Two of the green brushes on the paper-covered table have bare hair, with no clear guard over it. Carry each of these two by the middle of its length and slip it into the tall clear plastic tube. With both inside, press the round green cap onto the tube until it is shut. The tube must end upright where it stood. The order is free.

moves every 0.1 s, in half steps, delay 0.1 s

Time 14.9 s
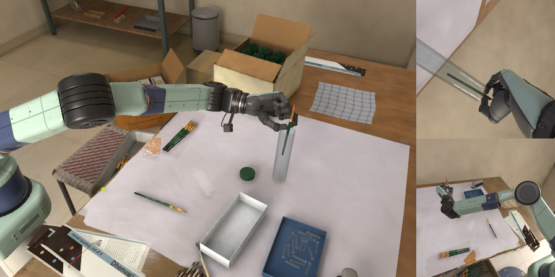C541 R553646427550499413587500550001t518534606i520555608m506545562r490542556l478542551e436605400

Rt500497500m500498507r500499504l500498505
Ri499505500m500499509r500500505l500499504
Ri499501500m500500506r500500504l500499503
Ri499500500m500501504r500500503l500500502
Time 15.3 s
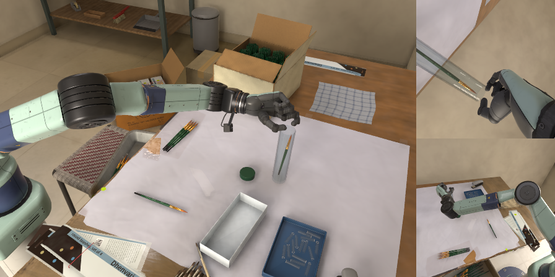C541 R553646427550500413587500550009t518530606i519564608m506543571r490542561l478540555e436605400

hold
Rr500500502l501500502
Rm500500501
Rl501500502
Rr500499501
hold
Rr500499501l500499501
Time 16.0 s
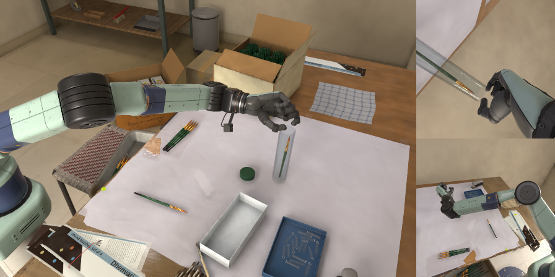C541 R553646427550500413587500550009t518530606i518564608m506543574r490540566l479539560e436605400

Rr500499501
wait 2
R488492505505498504500
R475480505511496509500
R458470490515494516500
R451468471518492521500
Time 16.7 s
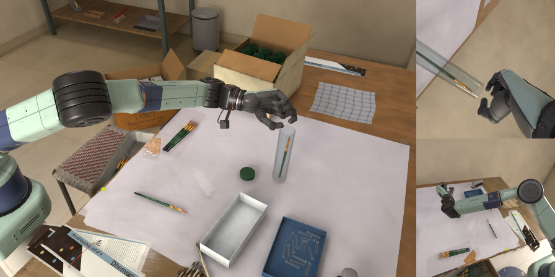C541 R549643428552506415586502552009t518530606i518564608m506543574r490540566l479539560e434601397

R440470450523490525500e433424425
R432474438526490528500
R422482432527488529500
R419494432529488531500
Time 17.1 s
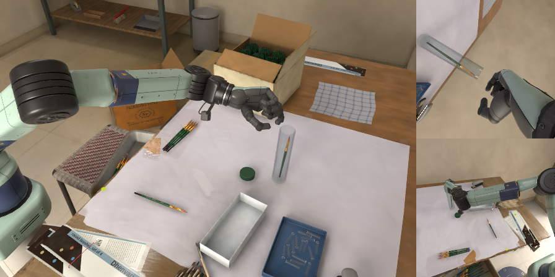C541 R539640419554524419582507557009t518530606i518564608m506543574r490540566l479539560e424591386

R415504433530488532500
R415514439530488532500
R411524446530488532500
R410532454529488531500
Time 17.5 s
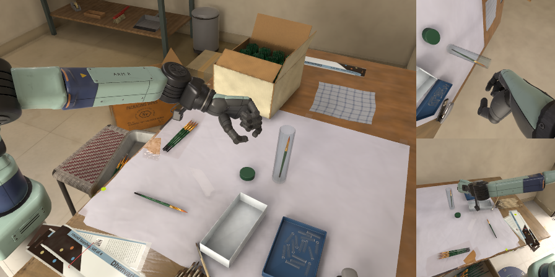C541 R524642408553548430575511565009t518530606i518564608m506543574r490540566l479539560e407580371

R411540462528488532500
R411546468529488533500
R415552476529488533500
R416556480530488532500
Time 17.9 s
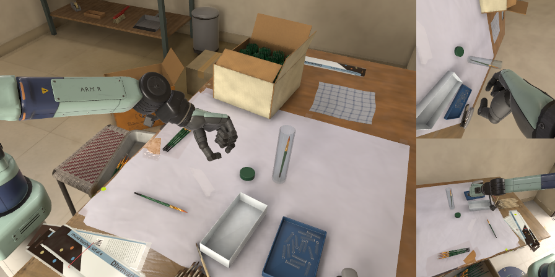C541 R507650402547569444567513573009t518530606i518564608m506543574r490540566l479539560e393577360

R418562487530488532500
R419564490530488532500
R420568497529488533500
R425570501529488533500
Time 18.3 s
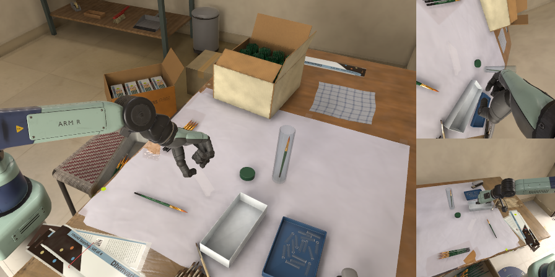C541 R492661401536585462559511580009t518530606i518564608m506543574r490540566l479539560e384584347

R428574506529486533500
R430576508530486532500
R435578510529488531500
R441578512527488529500
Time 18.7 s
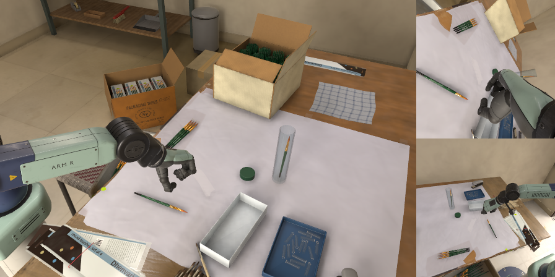C541 R478675402520596481551507586009t518530606i518564608m506543574r490540566l479539560e381600334

R453572512524490527500e505570470
R462564510521490524500e508540485
R475554507517492520500e511514499
R485544505511494515500e513506503
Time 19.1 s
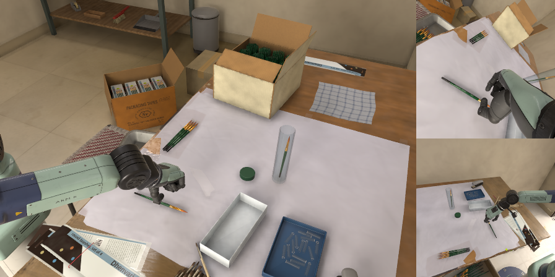C541 R469687405505600496544501590009t518530606i518564608m506543574r490540566l479539560e381613328

R492528503508498509500e509504502
hold
hold
hold
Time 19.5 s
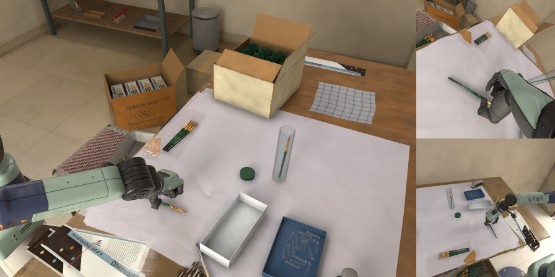C541 R467692406500600500543500590009t518530606i518564608m506543574r490540566l479539560e383614328

R498508499498500499500
R498520499
R498530499
R500532500
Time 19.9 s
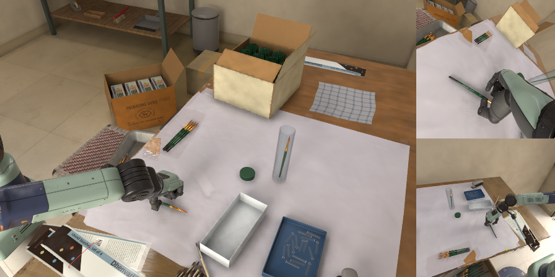C541 R467694406500600500543500590009t518530606i518564608m506543574r490540566l479539560e383614328

R498526499
R500518500e507496504
R500510500e505492504
Re503492505
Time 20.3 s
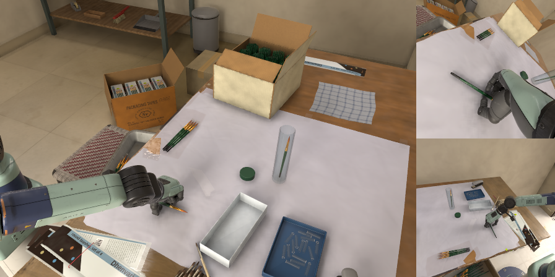C541 R467699406500600500543500590009t518530606i518564607m506543574r490540566l479539560e384615328

hold
Rt499505500i500495500
hold
Rt500504500
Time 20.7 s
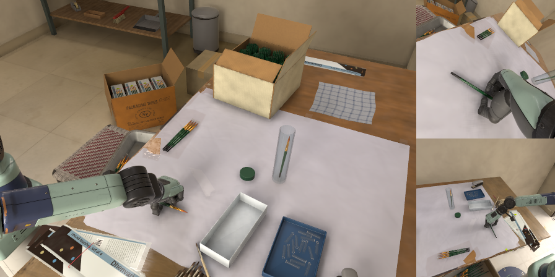C541 R467699406500600500543500590004t517533606i518560607m506543574r490540566l479539560e384614328

Rt500502500i500495500
hold
Rt500502500i500496500
Rt500502500i500496500
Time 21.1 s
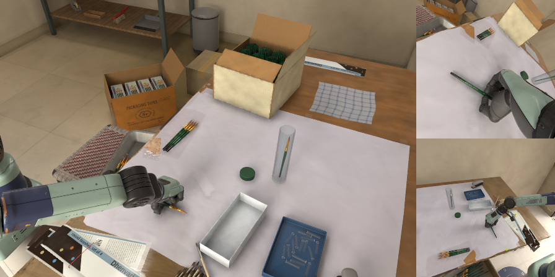C541 R467699406500600500543500590000t517535606i519556608m506543574r490540566l479539560e384614328

Rt500503500i500498500
Rt500500499i500499499
Rt501502497i501497498m500500497r500500497l501501498
hold
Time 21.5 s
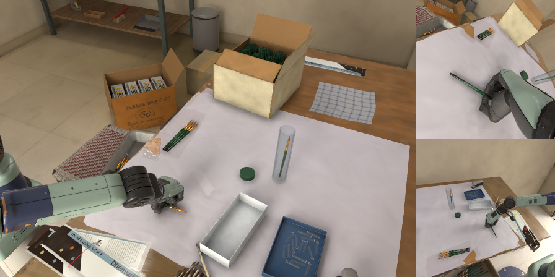C541 R467699406500600500543500590000t517536606i519555607m506543573r490540565l479539559e384614328

R500502500t501504498i501496498m500500497r500500497l501500497
Ri500496499m500500497r500500497l500500497
Rm500500497r500500497
Rm500500497r500500497l500500498
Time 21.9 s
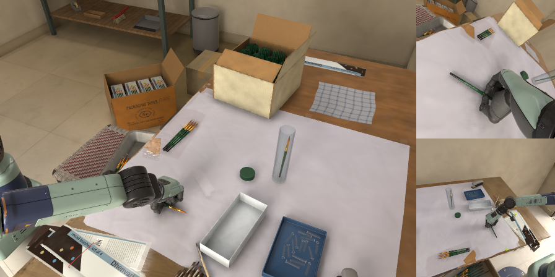C541 R467699406500600500543500590000t518536605i519554607m506544570r490540562l479539556e384614328

Rm500500497r500500497l500501498
R501500498m500500497l500501498
R503492500
R506480500498500499500m500500497r500501498l500501498
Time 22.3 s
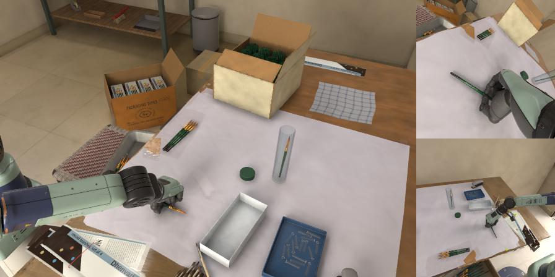C541 R467699406500600500543500590000t518536606i519554608m507544566r490540558l479540553e384614328

R510462504497500495500t500504499i501495498m500501498
R517446505492502491500
R526428507485506484500i501495497m500501499r499501499l500501499
R536414510480508477500
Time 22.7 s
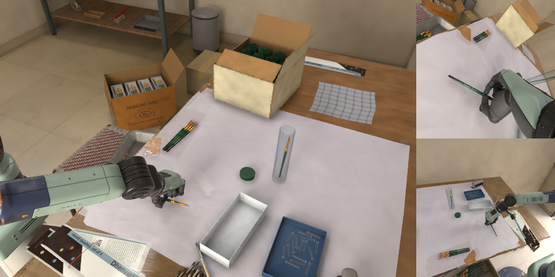C541 R470690406505600495544502590000t518536606i519554608m507545563r490541557l478541552e384607331

R543404514477510472500
R552400516474510469500t500505498r500502499
R558396519471512467500
R561398519469512465500
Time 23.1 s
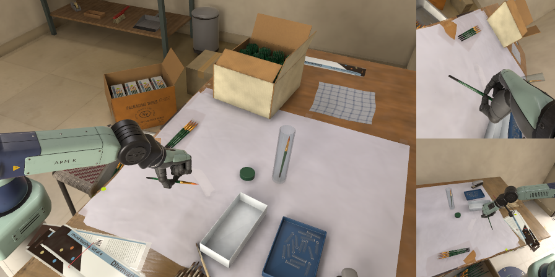C541 R478674408520596481550507587000t517536606i519554608m507545563r490543556l478542551e382592340

R564400518471512464500
R566402518471512464500
R569404521469512465500
R571406522469512465500
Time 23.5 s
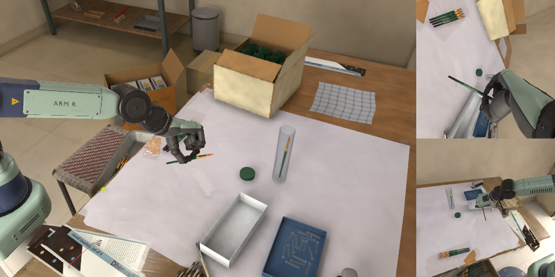C541 R491656410538584462558510581000t517536606i519554608m507545563r490543555l478542551e381572360

R574408522471512467500
R575408520472512465500
R579410522471512464500e525482578
R582414524471512464500e544504544
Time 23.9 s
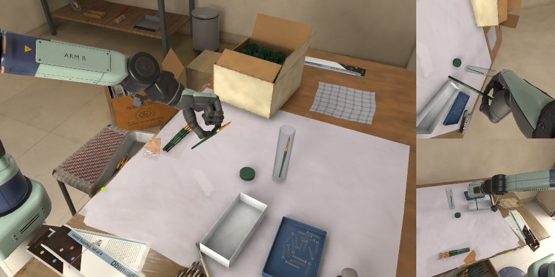C541 R506636414551564443567511573000t517536606i519554608m507545563r490543555l478542551e383560385

R587422525469512465500e564520521
R593428528469512465500e581538504
R598438530468512464500e595550506
R604450530469512465500e611566504
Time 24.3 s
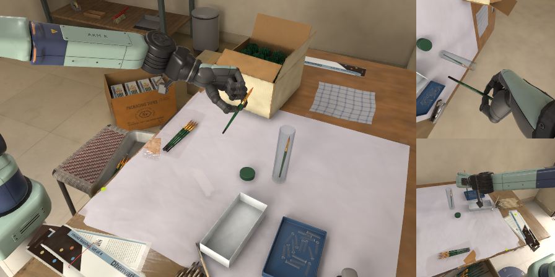C541 R523622418558540429575509566000t517536606i519554608m507545563r490543555l478542551e396566388

R608468531469512465500e617576518
R610488530471512467500e622592519
R604504527472510468500e611592531
R592516522477510472500
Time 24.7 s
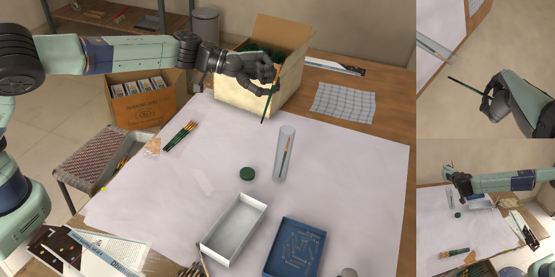C541 R542616424558515420580504559000t517536606i519554608m507545563r490543555l478542551e417580391

R572522518480506477500
R555524513483504483500
R533518508
hold
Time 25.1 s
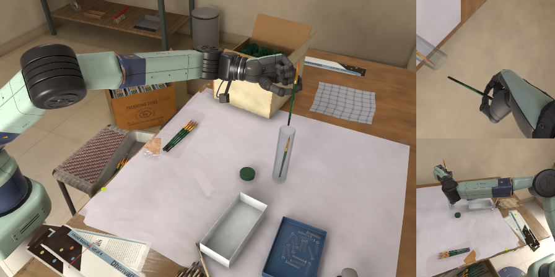C541 R553618426556500417583501556000t517536606i519554608m507545563r490543555l478542551e427590398

Rt501504499i501495496
hold
hold
hold
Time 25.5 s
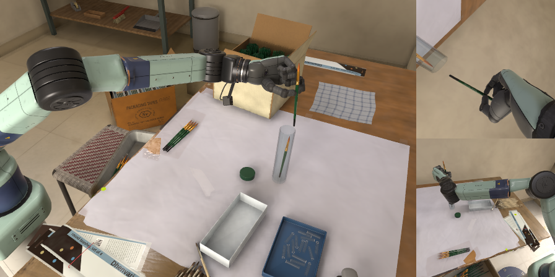C541 R553619427556500417583500556000t518536606i519554608m507545563r490543555l478542551e428591398

hold
R500500497500502500500
hold
hold
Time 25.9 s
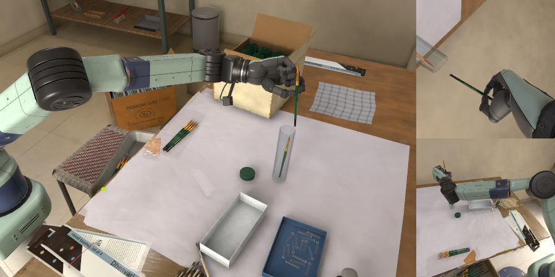C541 R553619426556500417583500556000t518536606i519554608m507545563r490543555l478542551e428591398

hold
R495502506
R491504513
R488516516
R491528513501500498500
